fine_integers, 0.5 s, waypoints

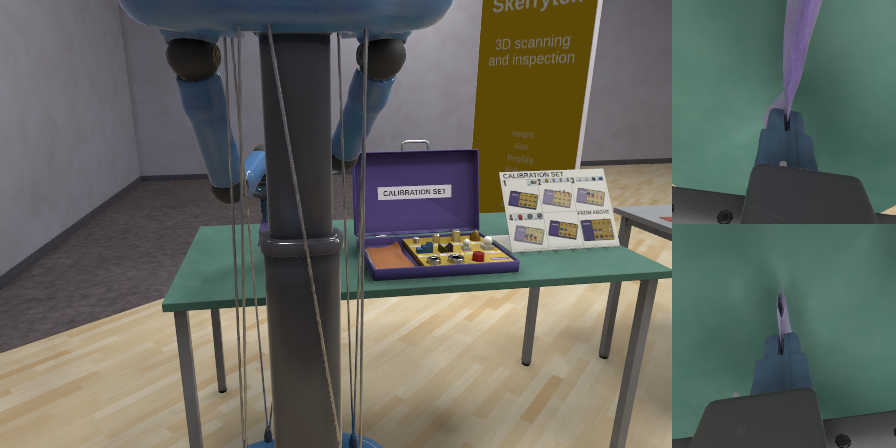R 627 -79 139, 0 -1 -100, -84 -54 0, 2. L 528 76 139, 1 0 -100, -84 -54 -1, 2. Base. Camera -1087 59 594, 95 -13 -29, -14 -99 -1
62683,-7897,13862,27538,-15049,80,205,52807,7632,13941,-27580,14970,-109,236,0,0,0

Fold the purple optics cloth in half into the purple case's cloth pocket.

61014,-6616,13823,28874,-12335,2,252,48429,6663,13818,-28952,12226,11,389,11,-1,0
